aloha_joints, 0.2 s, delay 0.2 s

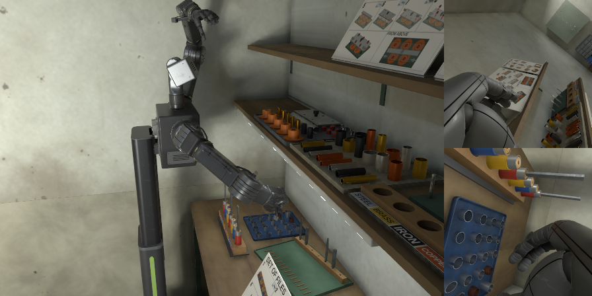R joints 54 55 -91 97 123 -29 -143, 464 -133 997, 62 39 -68, -61 78 -11, 33, tips 13 17 104, 20 62 106, 5 62 105, -8 34 55, -18 33 50. L joints 157 21 -63 81 124 -65 25, 181 -84 1789, 30 -53 -80, -18 79 -59, 81, tips 13 10 103, 18 -89 104, 3 -90 105, -11 -90 102, -24 -88 86. Torso joints 939. Base. Camera -72 -1580 1816, 19 93 -32, 98 -20 -2
[2.733, 0.371, -1.094, 1.411, 2.170, -1.127, 0.431, 1.00, 0.013, 0.010, 0.103, 0.018, -0.089, 0.104, 0.003, -0.090, 0.105, -0.011, -0.090, 0.102, -0.024, -0.088, 0.086, 0.949, 0.958, -1.597, 1.697, 2.152, -0.501, -2.495, 0.41, 0.013, 0.017, 0.104, 0.020, 0.062, 0.106, 0.005, 0.062, 0.105, -0.008, 0.034, 0.055, -0.018, 0.033, 0.050, 0.939, 0.000, 0.000, 0.000]

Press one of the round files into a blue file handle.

[2.734, 0.371, -1.094, 1.411, 2.171, -1.127, 0.432, 1.00, 0.013, 0.010, 0.103, 0.018, -0.089, 0.104, 0.003, -0.090, 0.105, -0.011, -0.090, 0.102, -0.024, -0.088, 0.086, 0.623, 0.768, -1.246, 1.400, 2.296, -0.326, -2.741, 0.40, 0.013, 0.017, 0.104, 0.020, 0.062, 0.105, 0.005, 0.061, 0.105, -0.008, 0.034, 0.055, -0.018, 0.033, 0.049, 0.939, 0.000, 0.000, 0.000]
